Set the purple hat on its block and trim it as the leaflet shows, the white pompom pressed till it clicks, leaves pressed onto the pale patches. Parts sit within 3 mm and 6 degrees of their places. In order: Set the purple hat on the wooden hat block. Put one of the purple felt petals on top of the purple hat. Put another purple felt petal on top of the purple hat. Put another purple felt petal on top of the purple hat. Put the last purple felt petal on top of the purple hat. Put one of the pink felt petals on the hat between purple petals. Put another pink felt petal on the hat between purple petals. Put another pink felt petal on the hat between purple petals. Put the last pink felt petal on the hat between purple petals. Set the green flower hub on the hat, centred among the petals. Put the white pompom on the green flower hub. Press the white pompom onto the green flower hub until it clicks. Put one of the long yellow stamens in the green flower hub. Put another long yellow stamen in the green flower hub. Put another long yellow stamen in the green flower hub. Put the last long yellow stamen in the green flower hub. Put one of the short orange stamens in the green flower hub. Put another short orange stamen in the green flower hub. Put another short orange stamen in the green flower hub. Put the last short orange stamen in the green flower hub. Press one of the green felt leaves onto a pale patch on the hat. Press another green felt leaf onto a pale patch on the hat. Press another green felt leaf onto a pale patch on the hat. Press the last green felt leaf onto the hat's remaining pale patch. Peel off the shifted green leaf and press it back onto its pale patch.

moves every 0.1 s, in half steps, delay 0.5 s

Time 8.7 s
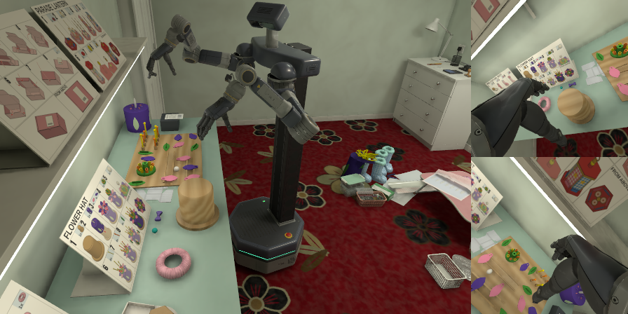C531 R417605608500600500407500464076t515488623i516605624m505554604r488558610l476569608e444598682 L483630509500600500593500536096t515512623i521394624m504394625r487393622l472396602e567629515

Rr500500498l501500498
Rl500500499
Rt500501500i500498501
R493510520t500509502i500485502
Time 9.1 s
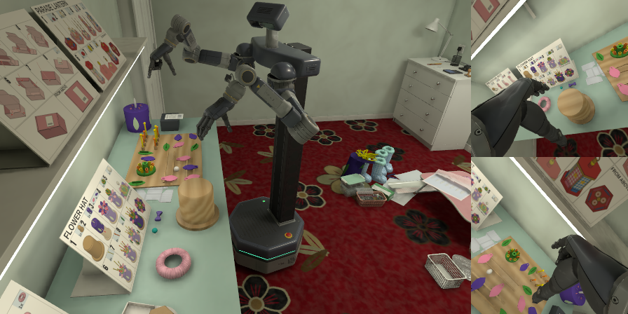C531 R417605608500600500407500464072t515488623i515605624m506544575r490540569l478539561e444598682 L483630509500600500593500536096t515512623i521394624m504394625r487393622l472396602e567629515

R478524544500502500500t500512501i500483501
R463542567500506500500t500515501i500487500
R454558586500506500500t500511500i500490500
R449566592500506500500t500511500i500487500e503556582
R446568592500506500500t500512500i500487500e510554577
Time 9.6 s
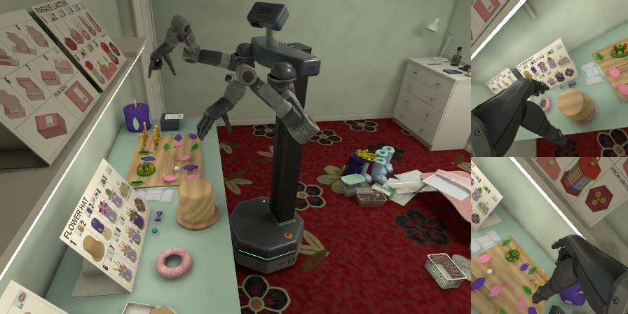C531 R417606608500600500407500464070t515489623i515604624m506544575r490540567l479539560e443599684 L483630509500600500593500536096t515512623i521394624m504394625r487393622l472396602e567629515

R444566589500506500500t500511500i500488500e513552572
R441564588500508500500t500510500i500495500e519548563
R439564589500508500500t500509500i500495500e523548558
R439564589500506500500t500509500i500496500
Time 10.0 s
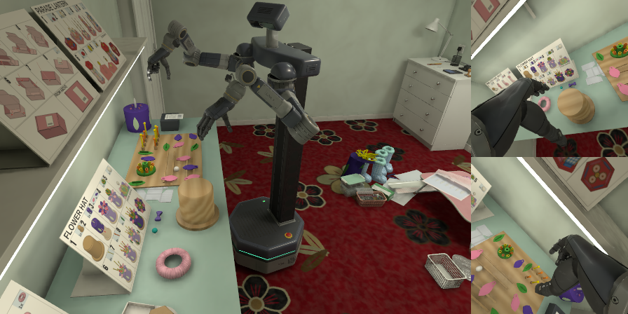C531 R407617623500600500405500468045t515505625i515585625m506544575r490540567l479539560e443610699 L483630509500600500593500536096t515512623i521394624m504394625r487393622l472396602e567629515

R442564590500506500500t500508499i501487498m500500499r500500498l500500499
R444566589498508501500t500502500i500498500r500500499l501500500
R444568589500506503500t501509498i501491498l500500499e525536534
R444568589501506502500t500499500i499504501m500500501l500500501
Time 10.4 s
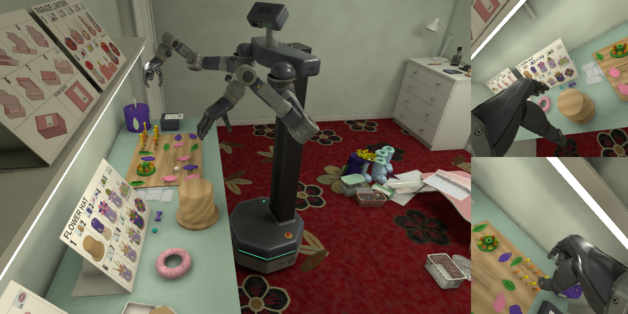C531 R396630641501600500404501472027t515517625i515572626m506544575r490540567l479539560e445619711 L483630510500600500593500536096t515512623i521394624m504394625r487393622l472396602e567629515

R446566589500508500500t500499500
R445564590500508500500t499496501
R441558593501506502500
R439552592500506503500e500502500
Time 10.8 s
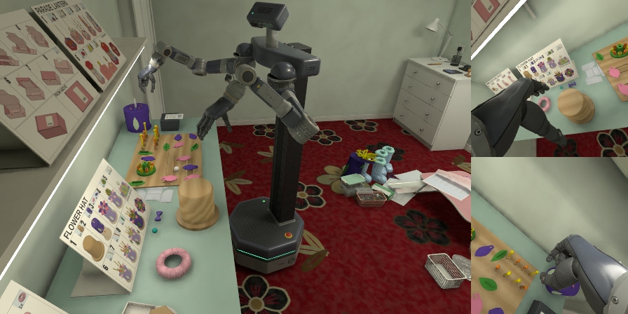C531 R380647663501600499403501478014t515525624i516565625m506544574r490540566l479539559e453631723 L483630510500600500593500536096t515512623i521394624m504394625r487393622l472396602e567629515

R434536593500506503500
R430516591501506502500
R435502577501506502500
R445492557500506503500
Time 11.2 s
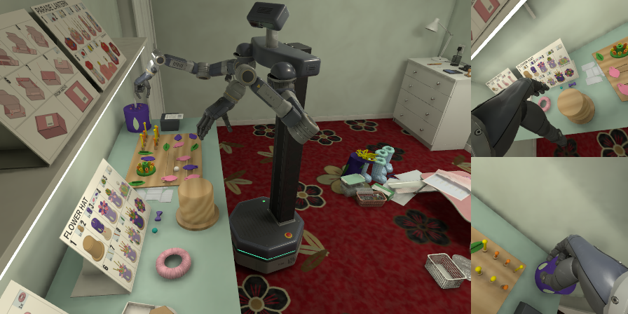C531 R369660680501600500402501482015t515526624i515567626m506544575r490540566l478539560e455636725 L483630510500600500593500536096t515512623i521394624m504394625r487393622l472396602e567629515

R458486541
R477488519
R495492504
R502494499
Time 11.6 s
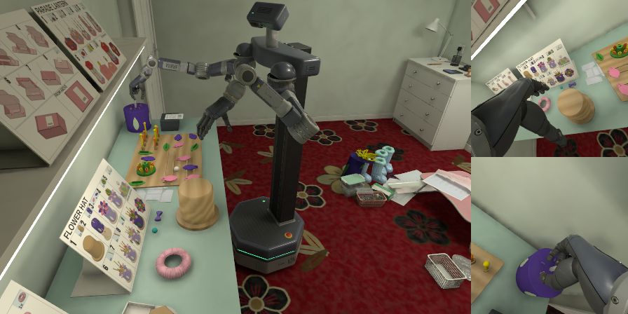C531 R354669701501600500401501487016t515525625i515567626m506544575r490540566l478539560e453634723 L483630510500600500593500536096t515512623i521394624m504394625r487393622l472396602e567629515

hold
hold
hold
hold
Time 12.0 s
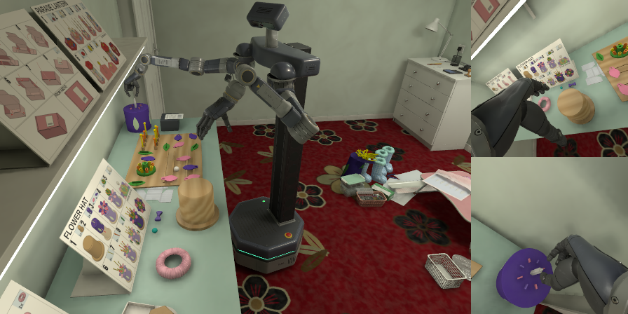C531 R344668711501600499401501489016t515525625i515567626m506544575r490540566l478539560e447625713 L483630510500600500593500536096t515512623i521394624m504394625r487393622l472396602e567629515

hold
R506498501
R507496500
hold
R504498499
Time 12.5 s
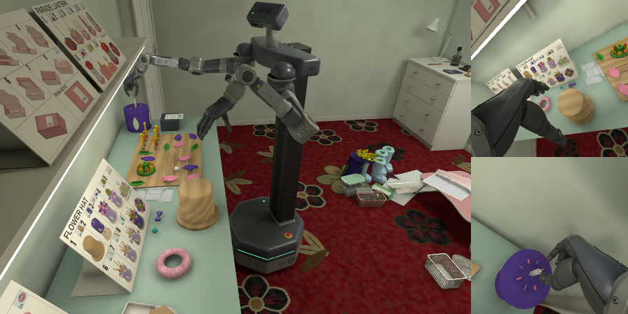C531 R344668711500600500401500489016t515525625i515567626m506544575r490540566l478539560e447625713 L483630510500600500593500536096t515512623i521394624m504394625r487393622l472396602e567629515

hold
hold
R508512501500502500500
R511528502
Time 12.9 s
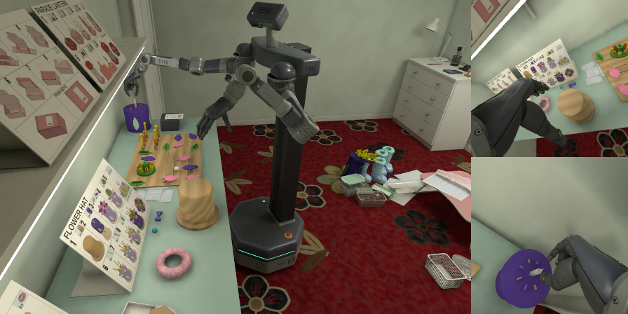C531 R344667711500600500401500489016t515525625i515567626m506544575r490540566l478539560e447625714 L483630510500600500593500536096t515512623i521394624m504394625r487393622l472396602e567629515

R510532503
R507528502
R506528501
R504524499
R504514499
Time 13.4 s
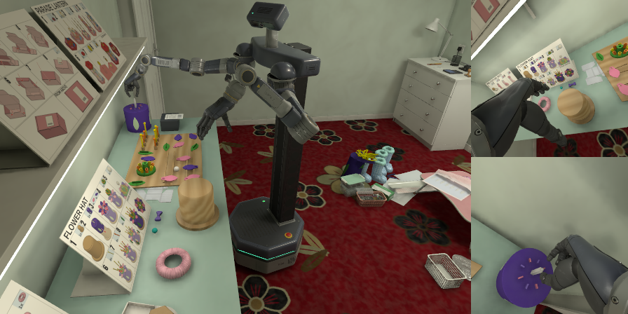C531 R345671711500600500400500490016t515525625i515567626m506544575r490540566l478539560e448628715 L483630510500600500593500536096t515512623i521394624m504394625r487393622l472396602e567629515

hold
hold
Rt500505500i500495500
Rt500506500i500494500
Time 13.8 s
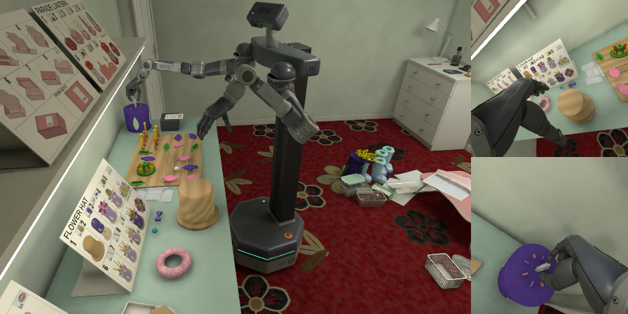C531 R346677711500600500400500490016t515525625i515567626m506544575r490540566l478539560e449632716 L483630510500600500593500536096t515512623i521394624m504394625r487393622l472396602e567629515

Rt500506500i500494500
Rt500505500i500494500
Rt500505500i501494500
R503498500t500505500i501494500
Rt500505500i500499500
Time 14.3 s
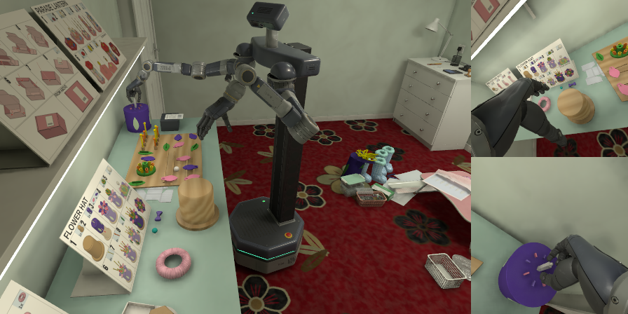C531 R346678711500600500400500490014t515526625i515567626m506544575r490540566l478539560e449632716 L483630510500600500593500536096t515512623i521394624m504394625r487393622l472396602e567629515

Rt500501499i500498499
R503496500t500501499i500496499m500500499l501500499
R503488500m500500498r500500499
R503480500
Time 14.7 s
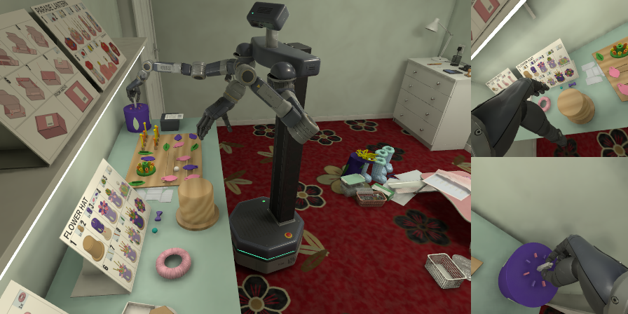C531 R346678711500600500400500490003t515533625i516559626m506544575r490540566l478539560e449632716 L483630510500600500593500536096t515512623i521394624m504394625r487393622l472396602e567629515

R503476500l500500499
R505476504
R509478523
R516482548
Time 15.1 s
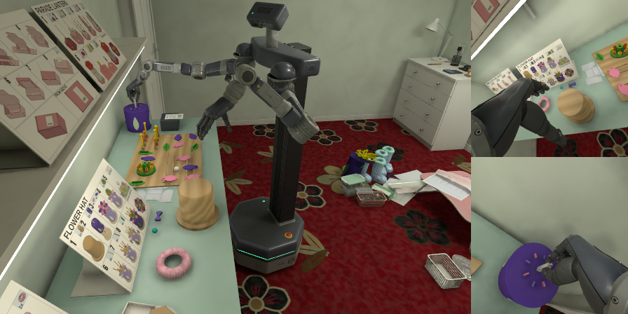C531 R346678711500600500400500490001t515535624i516558626m506544575r490540566l478539560e449632715 L483630510500600500593500536096t515512623i521394624m504394625r487393622l472396602e567629515

R525484571
R530480585e517488537
R531478589e518482534
R532474588e513480528
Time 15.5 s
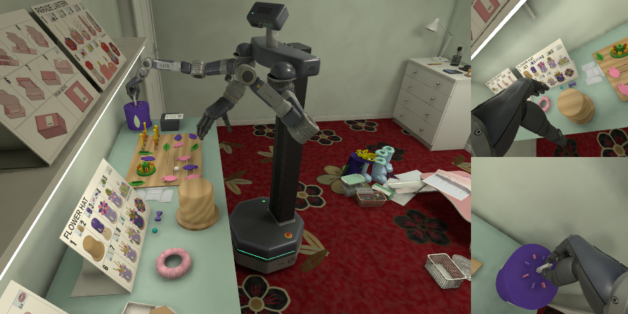C531 R346673711500600500400500490001t515534624i516556626m506544573r490540565l479539559e449630716 L483630510500600500593500536096t515512623i521394624m504394625r487393622l472396602e567629515

R534470584e517480527
R539468580
R546462576
R551452559
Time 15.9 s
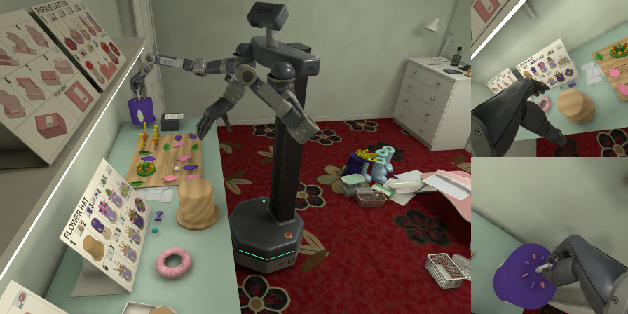C531 R350669726500600500400500490001t515534624i516556626m506544573r490540565l479539559e452629723 L483630510500600500593500536096t515512623i521394624m504394625r487393622l472396602e567629515

R557446523
R561444485
R557452449499494498500
R547460426499486498500e528512521
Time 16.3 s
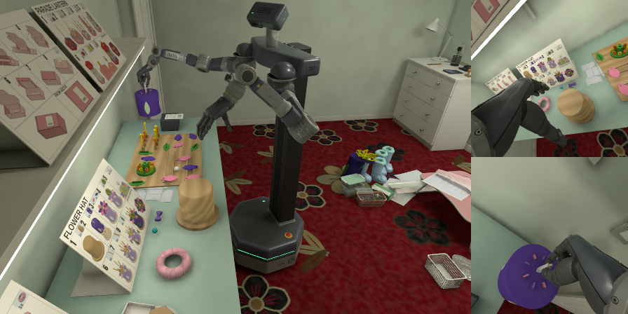C531 R357664745500600500400500490001t515534624i516556626m506544573r490540565l479539559e456625730 L483630510500600500593500536096t515512623i521394624m504394625r487393622l472396602e567629515

R540468416499478498500e517508513
R537474411499472498500e511510505
R537478411499470498500
R537480411499470498500
